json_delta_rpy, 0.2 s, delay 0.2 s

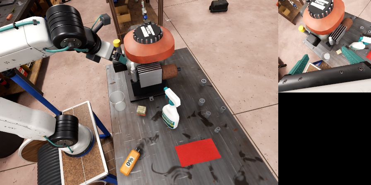R 579 13 438, 39 40 -83, 61 -79 -9, 110. Camera 535 -453 795, 16 57 -81, 91 -40 -11

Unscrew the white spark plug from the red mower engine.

{"arm": {"position": {"x": 5.2, "y": 0.0, "z": -9.3}, "rotation": {"roll": -5.2, "pitch": -3.2, "yaw": -3.4}}}
